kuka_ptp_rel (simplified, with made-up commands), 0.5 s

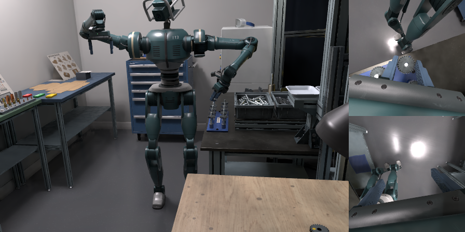R joints -1 108 31 116 -60 107 -144, 309 -368 1227, 0 0 -100, 0 -100 0, 110. L joints 64 87 -95 121 -71 70 -105, 231 296 910, -35 -44 -83, -78 62 1, 41. Torso joints 460. Base. Camera 2158 184 1410, -95 -7 -30, -6 100 -4

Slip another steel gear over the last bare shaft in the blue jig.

L: PTP_REL {A1 -0.96, A2 -0.40, A3 -0.52, A4 1.27, A5 -4.39, A6 -2.26, A7 2.68}
L: GRIP(31.0)
